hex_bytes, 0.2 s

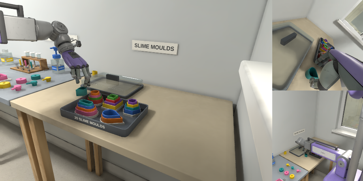R -225 236 667, 1 100 0, 81 -1 -59, 46, tips 15 17 122, 24 79 123, 7 78 123, -8 32 78, -19 32 70. Base. Camera 293, 1 37 93, 100 -3 0

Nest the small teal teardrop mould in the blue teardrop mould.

8008008008008008007FC800800800800800800800800800800800800800800800800800800
